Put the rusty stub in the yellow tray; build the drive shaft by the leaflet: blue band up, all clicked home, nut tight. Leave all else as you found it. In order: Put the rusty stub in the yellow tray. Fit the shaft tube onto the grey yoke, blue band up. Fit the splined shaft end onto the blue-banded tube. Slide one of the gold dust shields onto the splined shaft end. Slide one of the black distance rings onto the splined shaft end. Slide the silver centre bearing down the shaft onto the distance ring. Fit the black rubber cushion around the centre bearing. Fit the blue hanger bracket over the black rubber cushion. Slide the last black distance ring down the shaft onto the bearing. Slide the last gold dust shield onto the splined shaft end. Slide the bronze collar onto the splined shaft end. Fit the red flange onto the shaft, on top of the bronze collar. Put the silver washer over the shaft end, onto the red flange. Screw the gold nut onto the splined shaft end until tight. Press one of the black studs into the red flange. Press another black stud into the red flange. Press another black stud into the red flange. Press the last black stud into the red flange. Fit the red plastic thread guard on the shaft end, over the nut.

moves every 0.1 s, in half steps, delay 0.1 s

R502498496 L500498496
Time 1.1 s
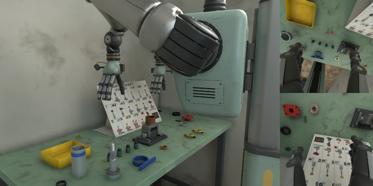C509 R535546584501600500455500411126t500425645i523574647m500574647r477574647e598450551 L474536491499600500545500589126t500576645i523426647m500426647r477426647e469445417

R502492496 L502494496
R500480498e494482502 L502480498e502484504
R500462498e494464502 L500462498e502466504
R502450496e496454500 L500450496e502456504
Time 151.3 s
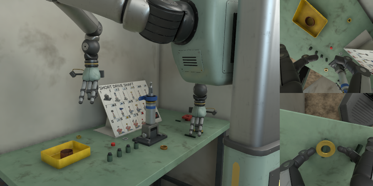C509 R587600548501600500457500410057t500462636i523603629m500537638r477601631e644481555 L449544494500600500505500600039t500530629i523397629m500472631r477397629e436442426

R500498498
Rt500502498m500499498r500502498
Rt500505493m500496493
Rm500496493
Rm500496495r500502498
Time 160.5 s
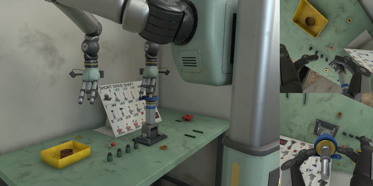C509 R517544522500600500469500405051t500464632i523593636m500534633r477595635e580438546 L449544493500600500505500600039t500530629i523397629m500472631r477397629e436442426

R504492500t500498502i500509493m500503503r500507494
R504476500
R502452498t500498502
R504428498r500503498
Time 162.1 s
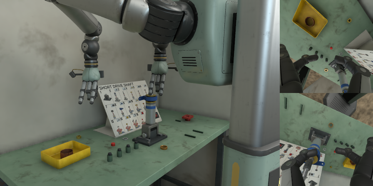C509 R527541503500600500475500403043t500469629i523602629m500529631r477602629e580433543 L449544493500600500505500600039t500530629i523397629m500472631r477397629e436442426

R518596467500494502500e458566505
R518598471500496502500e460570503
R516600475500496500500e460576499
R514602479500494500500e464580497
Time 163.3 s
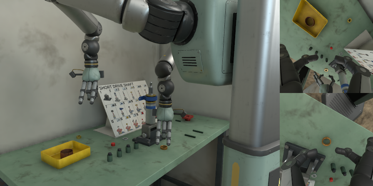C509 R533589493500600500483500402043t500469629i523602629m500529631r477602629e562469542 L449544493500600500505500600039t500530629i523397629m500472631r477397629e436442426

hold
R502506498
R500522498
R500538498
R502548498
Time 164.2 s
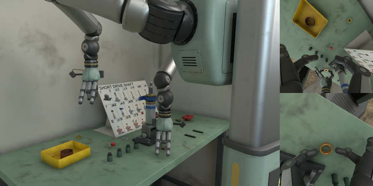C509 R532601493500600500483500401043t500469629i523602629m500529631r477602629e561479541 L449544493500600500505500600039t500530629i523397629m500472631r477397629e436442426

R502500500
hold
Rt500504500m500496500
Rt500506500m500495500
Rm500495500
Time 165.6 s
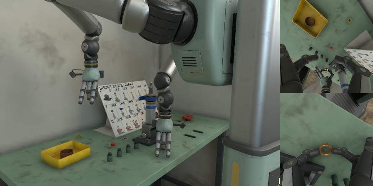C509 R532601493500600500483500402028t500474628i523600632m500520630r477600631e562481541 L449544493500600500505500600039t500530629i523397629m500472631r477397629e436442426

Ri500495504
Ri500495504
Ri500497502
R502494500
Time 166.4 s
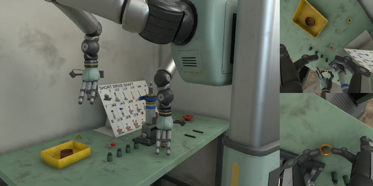C509 R532595493500600500483500402027t500475629i523591638m500520630r477593637e563475543 L449544493500600500505500600039t500530629i523397629m500472631r477397629e436442426

R500400502t500506498i500493504m500491497r500498501e512424507
R500396502i500493504m500490496r500494504e516418505
R500394504i500493504r500493504e522420504
R499392508500496500500t500507497i500494503r500493504e528418502
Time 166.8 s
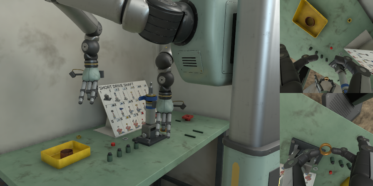C509 R532577494500600500483500402026t500475629i523585642m500520631r477591638e565462544 L449544493500600500505500600039t500530629i523397629m500472631r477397629e436442426

R497392512500490500500i500495502r500494503
R495394514500484500500r500494503
R493396518500478498500
R490398523500474498500r500495502
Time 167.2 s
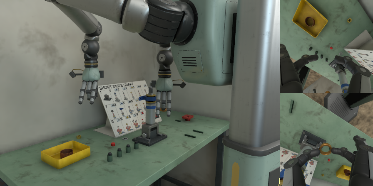C509 R531550497499600500492500400026t500475629i523578645m500520631r477582643e575440544 L449544493500600500505500600039t500530629i523397629m500472631r477397629e436442426

R486400531500474500500e545434491
R483404539500476500500e545438489
R480408549500476500500e541448487
R476420554500476500500e531460488
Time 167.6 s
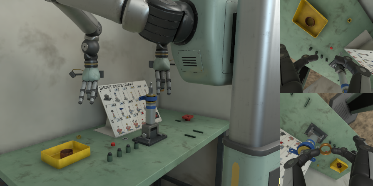C509 R527532503500600500509500400026t500475629i523578645m500520631r477578645e583429543 L449544493500600500505500600039t500530629i523397629m500472631r477397629e436442426

R471430562500476500500e521466486
R471458562500478500500
R474488560502482500500
R481512545502486500500
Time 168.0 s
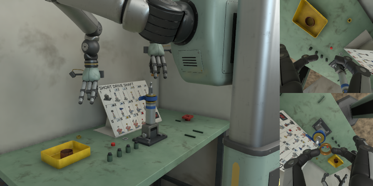C509 R521517516500600499526499404026t500475629i523578645m500520631r477578645e589422540 L449544493500600500505500600039t500530629i523397629m500472631r477397629e436442426

R490522523502490500500
R497520510502494500500
hold
hold
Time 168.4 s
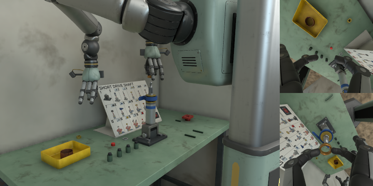C509 R518521523500600500534500406026t500475629i523578645m500520631r477578645e586424541 L449544493500600500505500600039t500530629i523397629m500472631r477397629e436442426

R504500498
hold
R504508498
R504524496498500496500
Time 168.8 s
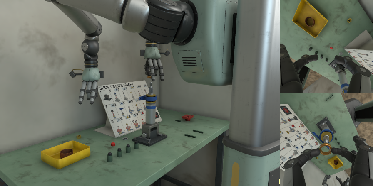C509 R518521523500600501534500406026t500475629i523578645m500520631r477578645e586424541 L449544493500600500505500600039t500530629i523397629m500472631r477397629e436442426

R504546496
R502566498
R502568500
R504554500e481528507
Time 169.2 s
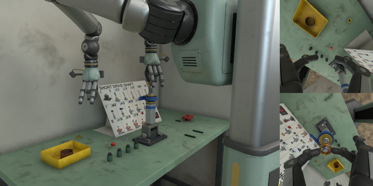C509 R518531522502600500534499406026t500475629i523578645m500520631r477578645e582430543 L449544493500600500505500600039t500530629i523397629m500472631r477397629e436442426

R504532498
R502510498
R502500498
hold
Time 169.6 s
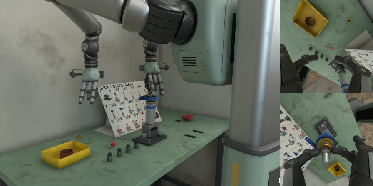C509 R518539522502600500534499406026t500475629i523578645m500520631r477578645e580434544 L449544493500600500505500600039t500530629i523397629m500472631r477397629e436442426

hold
R504504500
R504508500
R502506498
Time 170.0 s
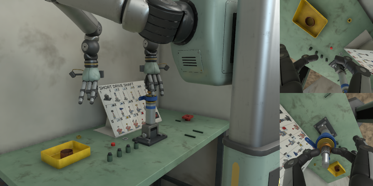C509 R518540522502600500534499406026t500475629i523578645m500520631r477578645e580434544 L449544493500600500505500600039t500530629i523397629m500472631r477397629e436442426

R502504498
hold
R504504500
R502506500
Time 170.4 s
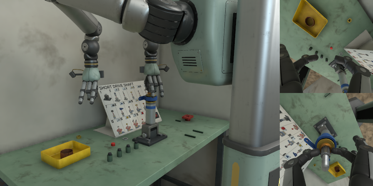C509 R518541522502600500534499406026t500475629i523578645m500520631r477578645e580435544 L449544493500600500505500600039t500530629i523397629m500472631r477397629e436442426

R502506500
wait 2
Rt500505498m500492496
Rt500502499m500497499
Rt500499500m500501500
hold
Rt500498500
R504500498t500498500m500502500
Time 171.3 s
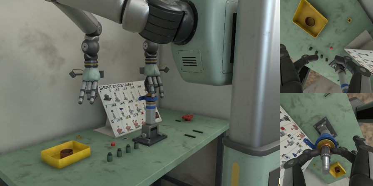C509 R518542522502600500534499406028t500475629i523578645m500520631r477578645e579436544 L449544493500600500505500600039t500530629i523397629m500472631r477397629e436442426

Rt500496500m500504500
Rt500496500i500508496m500507500r500508496
Rt500497500i500514493m500505500r500514493
Rt500499500i500514492r500514492
Ri500516490r500516490
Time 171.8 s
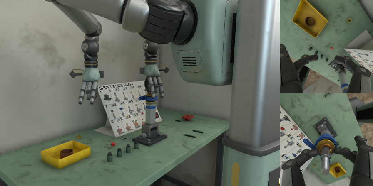C509 R518542522502600500534499406037t500471629i523584642m500526631r477584642e579436544 L449544493500600500505500600039t500530629i523397629m500472631r477397629e436442426

Rt500501500i500512491r500512491
R502496500t500501500i500509493r500509493
R502488500t500498500i500504496m500502499r500505496
R502478498
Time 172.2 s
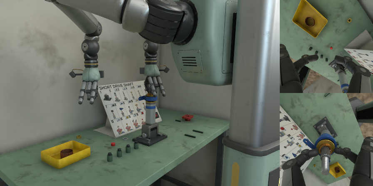C509 R518542522502600500534499406037t500472629i523599633m500527631r477600632e579436544 L449544493500600500505500600039t500530629i523397629m500472631r477397629e436442426

R504474498
R504476498
R504484498m500501500
R502494500
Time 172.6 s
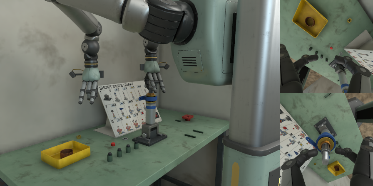C509 R518538522502600500534499406041t500470629i523598633m500528630r477603629e581433544 L449544493500600500505500600039t500530629i523397629m500472631r477397629e436442426

hold
hold
Ri500502498
Rt500495506i500499501m500505506r500496503
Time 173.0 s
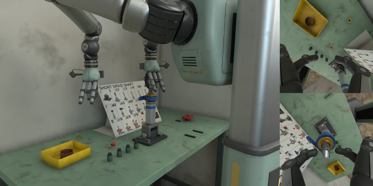C509 R518537522502600500534499406042t500469629i523598633m500529630r477602629e581433544 L449544493500600500505500600039t500530629i523397629m500472631r477397629e436442426

Rt500484514i500491506m500519514r500488509
Rt500466517i500482510m500535516r500481513
Rt500464512i500483510m500538510r500476514
Ri500485507
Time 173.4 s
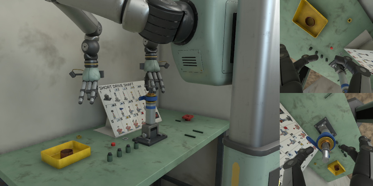C509 R518537522502600500534499406101t500442646i523583643m500561647r477586641e581433544 L449544493500600500505500600039t500530629i523397629m500472631r477397629e436442426

Rt500482499i500491504
Rm500504500
hold
R504496498t500501499i500497500m500498500r500497500
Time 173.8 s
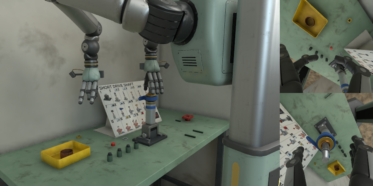C509 R518537522502600500534499406126t500425645i523575646m500574647r477575647e581433544 L449544493500600500505500600039t500530629i523397629m500472631r477397629e436442426

R504484498t500506500i500494500m500493500r500494500
R502468500t500509500i500491500m500490500r500491500
R502444498t500510500i500490500m500490500r500490500
R504426500t500510500i500490500m500490500r500490500
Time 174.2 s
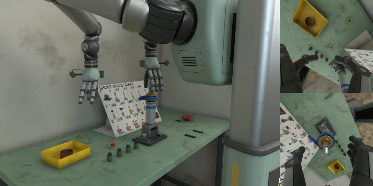C509 R518532522502600500534499406116t500432646i523567647m500566647r477567647e582431543 L449544493500600500505500600039t500530629i523397629m500472631r477397629e436442426

R511426509500496500500i500490500m500489500r500490500e525458484
R521444520500494500500t500506500i500489500m500489500r500489500
R537474543500490500500t500506499i500488500m500489500r500489500
R551504564500488500500t500506499i500488500m500489500r500489500
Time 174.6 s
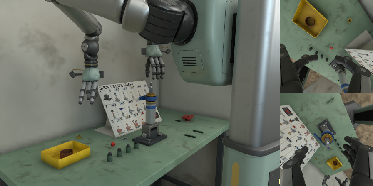C509 R522519527502600500539499408093t500441646i523553647m500552647r477553647e591423541 L449544493500600500505500600039t500530629i523397629m500472631r477397629e436442426

R559528574500486500500t500507499i500488500m500489500r500489500
R561544575500486500500t500508500i500495500m500496500r500491500e548520526
R557552572500486500500t500509500i500495500m500496500r500496500
R555554570500486500500t500510500m500497500r500497500
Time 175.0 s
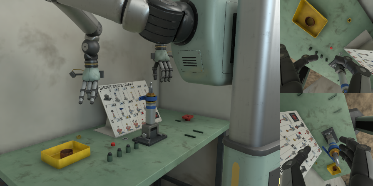C509 R533526542502600499547499412078t500447645i523543647m500543647r477543647e600425546 L449544494500600500505500600039t500530629i523397629m500472631r477397629e436442426

R557556568502486500500t500499500i500499500m500499500r500499500
R557558570502486500500t500502500i500497500m500497500r500496500
R557558570500486500500t500499500i500499500m500499500r500499500e540550527
R557558570500486500500t500505500e542556527
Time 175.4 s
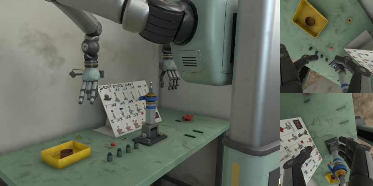C509 R544538557502600499556498417072t500451645i523541647m500541647r477540647e609432551 L449544493500600500505500600039t500530629i523397629m500472631r477397629e436442426

R557558570502488502500t500505500e544562525
R555556568502488502500e539556519
R555558568502486500500t500500499e535558517
R555556568502486500500t500503500i500498500m500498500r500498500e527558514
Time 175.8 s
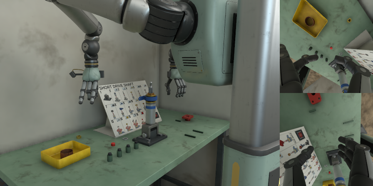C509 R557552572501600499565499424067t500456645i523540647m500541647r477540647e620445556 L449544493500600500505500600039t500530629i523397629m500472631r477397629e436442426

R555556568502486500500t500501500i500500499m500500499r500500499e529556510
R557558568500486500500t500502500i500499500m500499500r500499500e522550508
R553556568500486502500i500501500m500501500r500501500e518546505
R553556568502486502500e512546505
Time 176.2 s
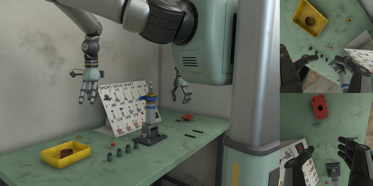C509 R568564588501600499573498431065t500457645i523540646m500540647r477540647e626457559 L449544494500600500505500600039t500530629i523397629m500472631r477397629e436442426

R555558566502486500500t500501500e506544504
R553556566502486500500e500550506
R550552562502488500500e492550505
R546546556502488500500e484540503
